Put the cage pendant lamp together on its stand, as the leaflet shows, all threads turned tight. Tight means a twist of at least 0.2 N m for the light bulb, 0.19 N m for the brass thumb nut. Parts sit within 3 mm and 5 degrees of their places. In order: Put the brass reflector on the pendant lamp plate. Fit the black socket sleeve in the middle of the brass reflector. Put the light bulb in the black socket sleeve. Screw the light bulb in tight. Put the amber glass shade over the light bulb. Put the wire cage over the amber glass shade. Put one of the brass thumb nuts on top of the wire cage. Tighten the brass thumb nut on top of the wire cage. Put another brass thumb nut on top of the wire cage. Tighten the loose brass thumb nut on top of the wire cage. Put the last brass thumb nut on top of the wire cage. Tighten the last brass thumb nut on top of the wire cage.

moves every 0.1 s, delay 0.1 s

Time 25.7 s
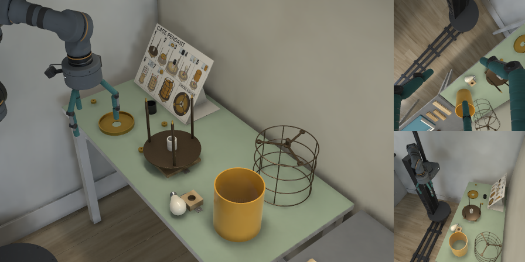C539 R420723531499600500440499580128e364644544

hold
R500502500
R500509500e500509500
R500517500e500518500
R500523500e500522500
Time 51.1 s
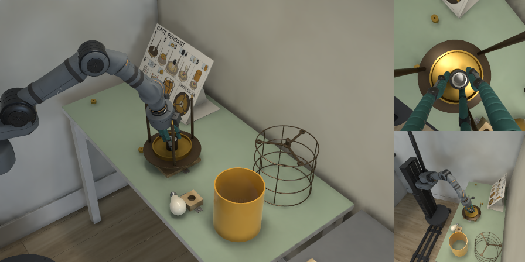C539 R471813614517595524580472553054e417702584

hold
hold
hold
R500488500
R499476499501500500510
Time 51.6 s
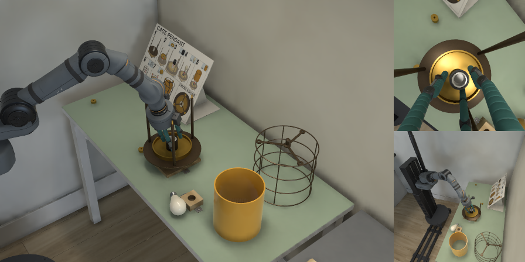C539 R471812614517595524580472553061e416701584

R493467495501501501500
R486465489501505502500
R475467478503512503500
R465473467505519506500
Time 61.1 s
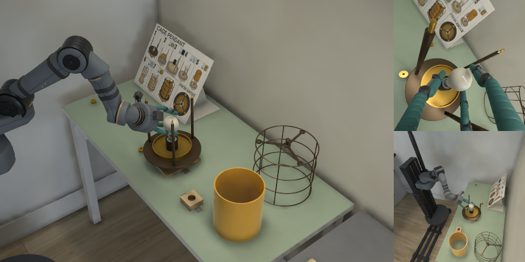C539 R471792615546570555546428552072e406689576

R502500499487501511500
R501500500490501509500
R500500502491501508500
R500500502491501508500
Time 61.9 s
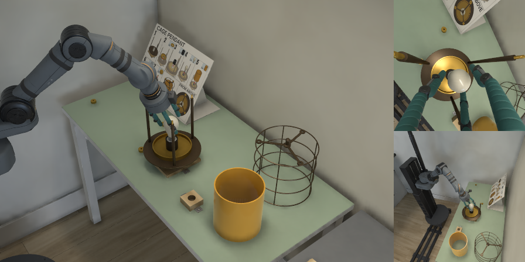C539 R471792615523593528554464576072e408689583

R499501499485466497500
R499501500487464497500
R500500500489464498500
R500501500489464499500
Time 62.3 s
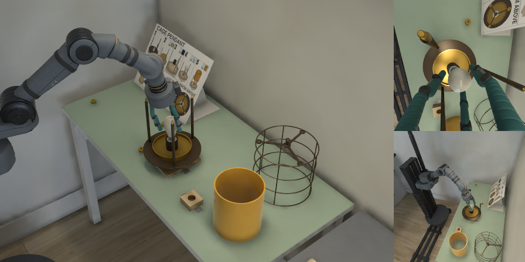C539 R471792615514597517506482598072e411694586

R500501500490464500500
R500501501491463500500
R500501499492463501500
R499501500492463502500
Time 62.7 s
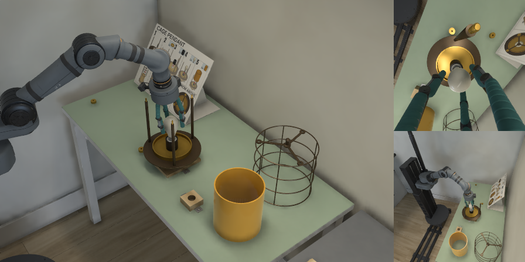C539 R471792615507599509453496588072e414700589

R500501500493463503500
R500501501494463502500
R500501500496463502500
R500500500497462501500
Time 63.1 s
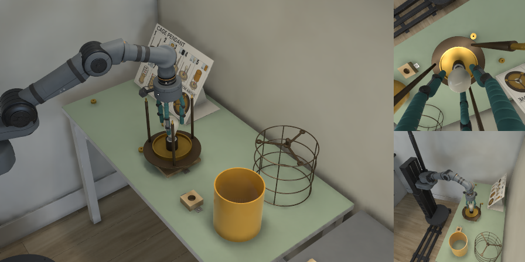C539 R471792615501600501413500550072e418708591

R500500499499462500500
R500500500500462500500
R500500499500462500500
R500501501500462500500
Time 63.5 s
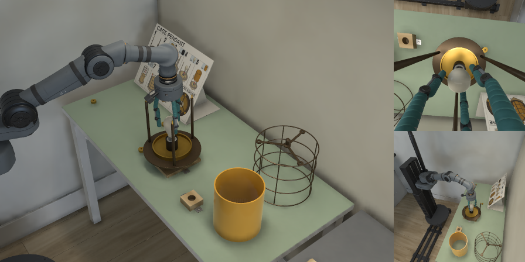C539 R471792614500600500401500487072e418710591

R500501501500462500500
R500501500500462499500
R500500499500462499500
R500500500499463500500
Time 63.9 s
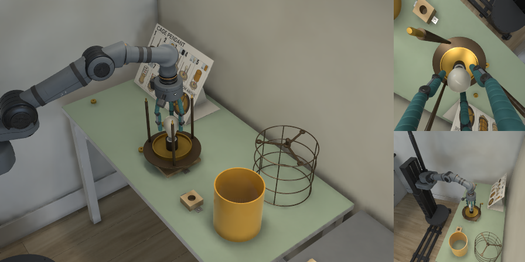C539 R471793614500600501419500441072e418710590

R500500500499466500500
R500501501500473500500
R500500499500483500500
R500500499500489500500
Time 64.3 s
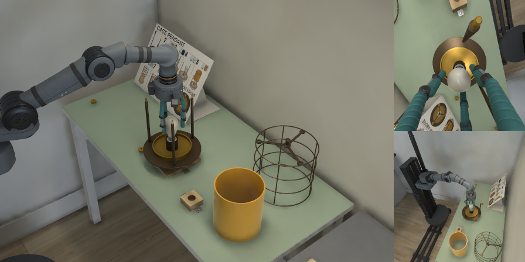C539 R471793614500600500456500410072e418711590

R500500500500492500500
R500500501500493500500
R500500500500495500500
R500500500500496500500
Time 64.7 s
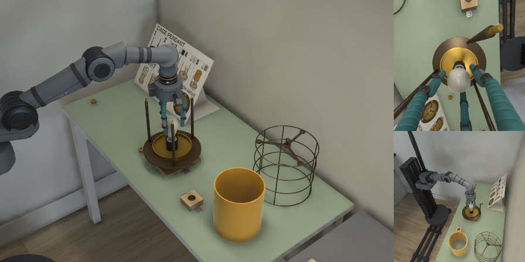C539 R471793614500600500465500406072e418711590

R500500500500497500500
R500500500500498500500
hold
hold
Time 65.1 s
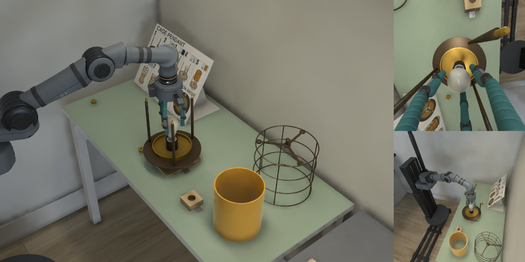C539 R471793614500600500469500405072e418711590

hold
hold
R500498500500500499493
R501497500500499499480
hold
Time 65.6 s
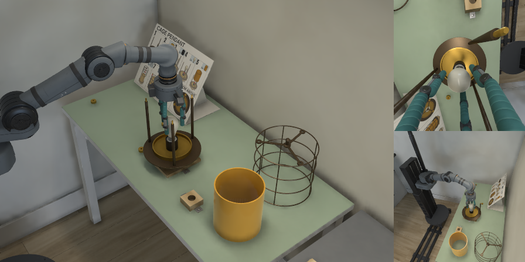C539 R472792614500600500469500405064e418710590

R500500501500500500500
hold
hold
R500501500500500500494
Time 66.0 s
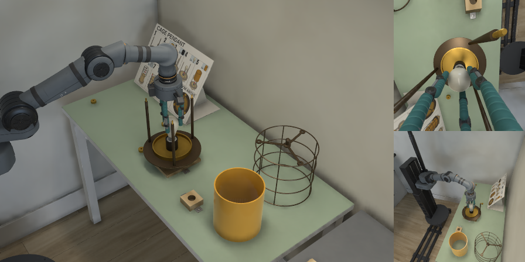C539 R472792614501600500469500405056e418710590

R500501500500504500500
R500501500500525500500
R500501500500547500500
R500501500501557501500
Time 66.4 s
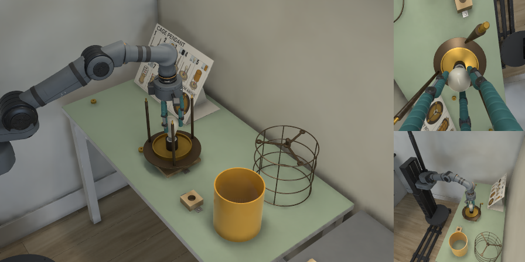C539 R472792614501600500437500422056e418709591

R500501500501560501500
R500501500501560500500
R500501500502559500500
R500501500502560500500
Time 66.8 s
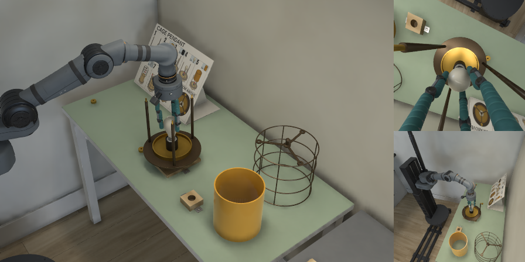C539 R472792614501600499400501500056e417708592

R500501500502560501500
R500501500502559501500e501502498
R500501500502560500500
R500501500502560500500
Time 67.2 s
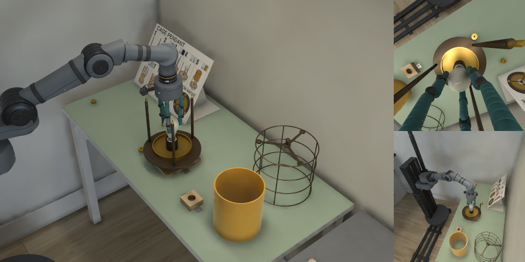C539 R472792614501600499447501585056e417709593

R500500500502559500500
R500500500502560500500
R500500500502560500500
R500501500502560500500
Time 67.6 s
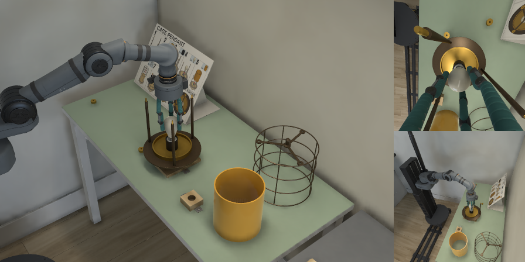C539 R472792614500600500523500597056e417709594

R500501500501559500500
R500501500501559500500
R500501500502560500500
R500501500502560500500
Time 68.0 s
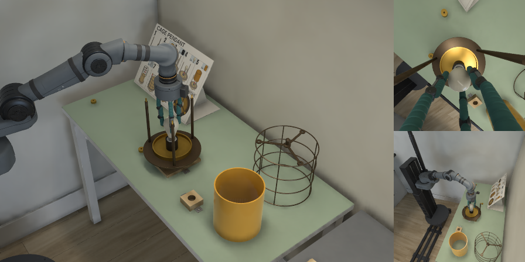C539 R472792614501600500590500543056e416710596

R500501500502560500500
R500500500501559500500
R500500500501559500500
R500500500502560500500
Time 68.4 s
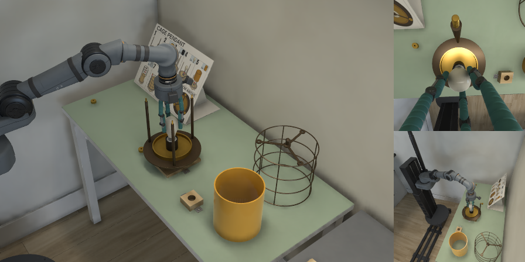C539 R472793614501600499590499457056e415712598

R500500500502559500500
R500500500502559500500
R500500500501556500500
R500500500501535500500
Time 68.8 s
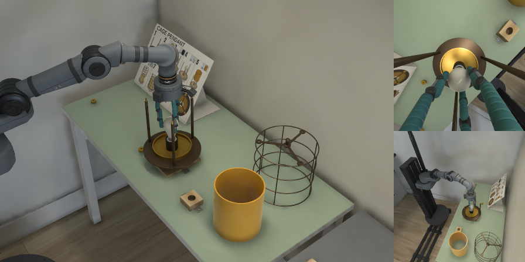C539 R472793615501600499524499403056e414715599

R500500500501512500500
hold
hold
R500500500501500500510
hold
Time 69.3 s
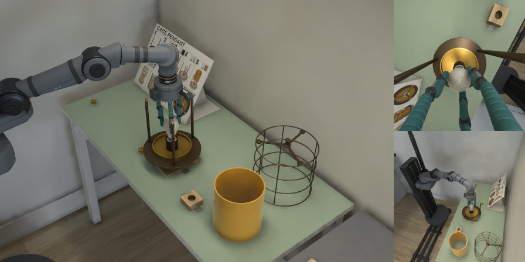C539 R472793614501600499514499401056e414716599

hold
hold
R500500500500487500500
R500500500500465500500
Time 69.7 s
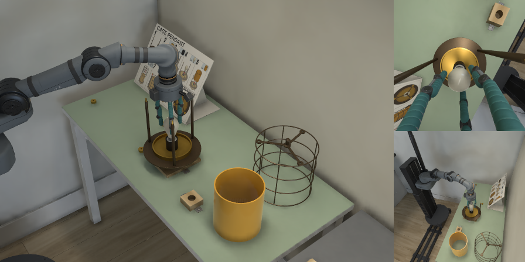C539 R472793615500600500516500401066e414715599

R500500500499450500500
R501500500499445500500
R500500500499444500500
R500500500500445499500
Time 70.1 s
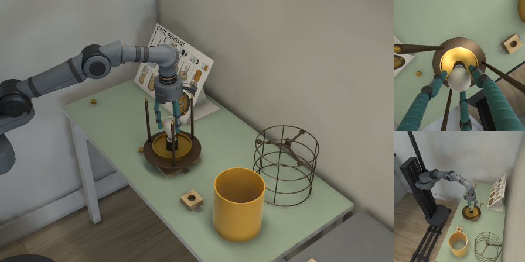C539 R472793614500600500578500438066e415712598

R500500500500445500500
R500500500499445500500
R501500500499445500500
R500500500500445500500
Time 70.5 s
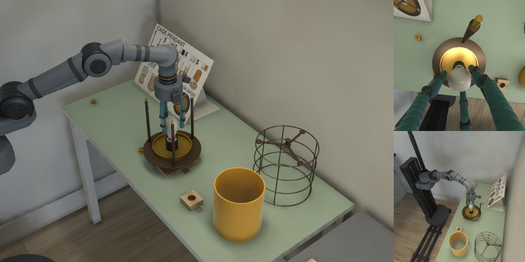C539 R472793614500600500599500516066e416710596

R500500500500445500500
R500500500499445500500
R500499500499445500500
R500500500500444500500
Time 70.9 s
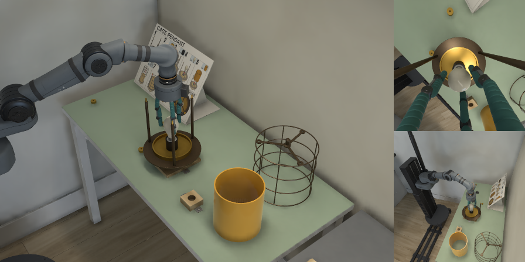C539 R472793614500600500554500584066e417709594

R500500500500444500500
R500500500499445500500
R500500500499445500500
R500500500499445500500
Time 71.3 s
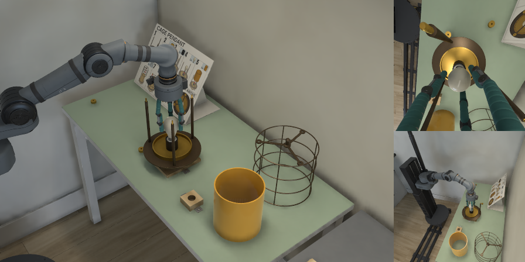C539 R472793614501600500474500597066e417709593

R500500500500445500500
R500500500500445500500
R500500500499445500500
R500500500499445500500
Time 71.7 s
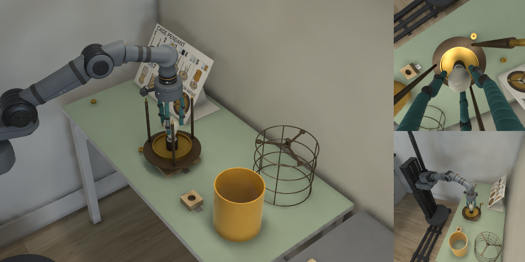C539 R472793614500600500411500546066e418709591

R500500500499445500500
R499500500499445500500
R499500500499445500500
R500500500499445500500
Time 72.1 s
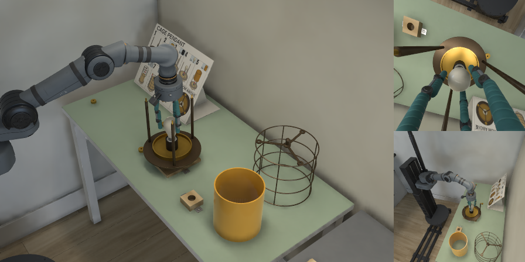C539 R472793614500600500411500455066e418710591

R500501500500445500500
R500501500500444500500
R500500499499456500486
R500499500499479499500
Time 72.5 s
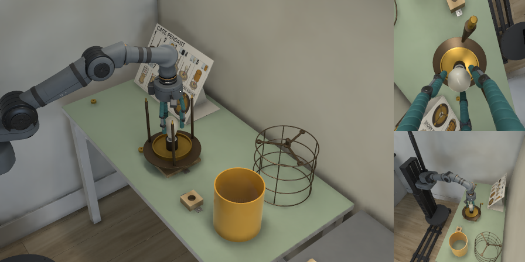C539 R472793614500600500461500408066e418711590

R500500501
hold
hold
hold
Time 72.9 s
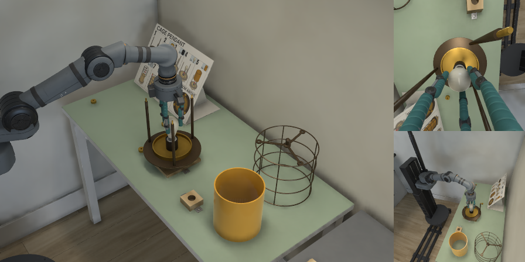C539 R472793614501600500471500404056e418710590

R500500500501514501494
R500500500501537501500
R500501500501553500500
R500501500501559500500
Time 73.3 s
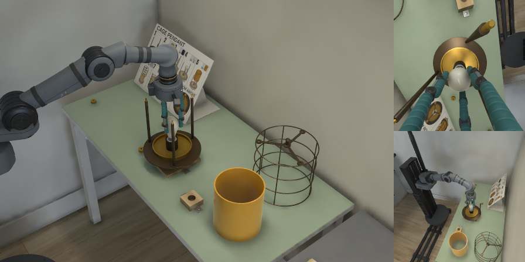C539 R472793614501600500439500421056e418710591

R500501500501560501500
R500501500501560501500
R500501500501560500500
R500501500502560500500
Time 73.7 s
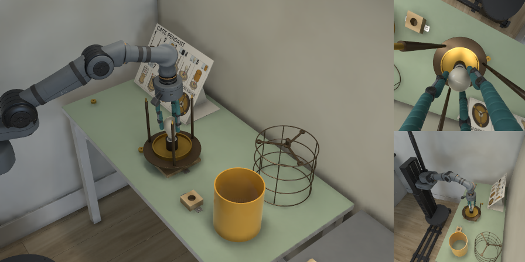C539 R472793614501600499400501510056e418709592

R500501500502559500500
R500501500502559501500e500501498
R500501500502560501500
R500501500502560500500
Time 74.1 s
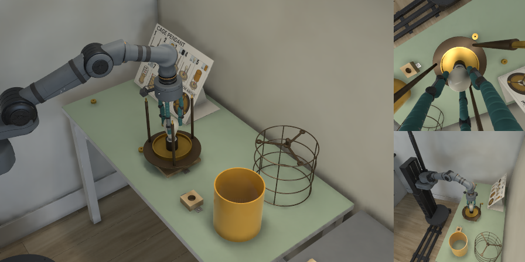C539 R472793614501600499436501577056e417709593

R500501500502560500500
R500501500502560500500
R500501500502559500500
R500501500502559500500
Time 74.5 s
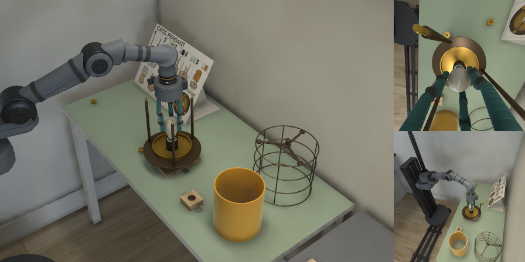C539 R472793614501600499521500598056e417709594

R500501500502560500500
R500501500502560500500
R500501500501560500500
R500500500501560500500
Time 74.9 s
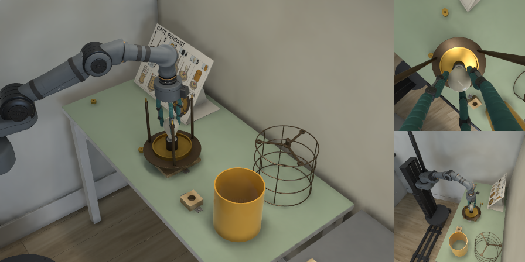C539 R472793614500600500589500545056e416710596

R500500500501559500500
R500500500501559500500
R500500500502560500500
R500500499502560500500
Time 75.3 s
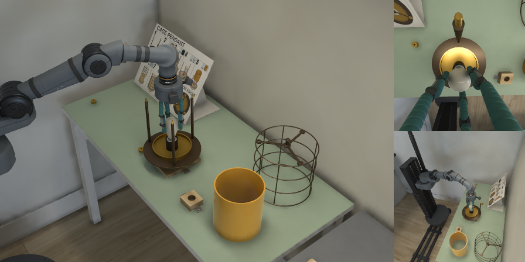C539 R472793615500600499591499458056e415713598

R500500499501559500500
R500501499501559500500
R500500499501546500500
R500500499501523500500
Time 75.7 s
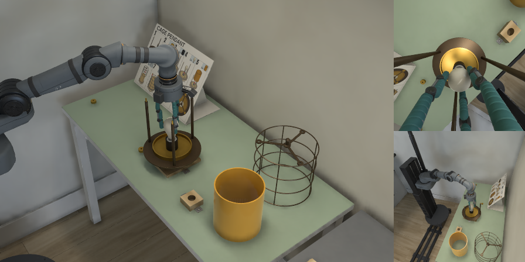C539 R472793615500600500527499404056e415716599

hold
hold
R500500499501500500510
hold
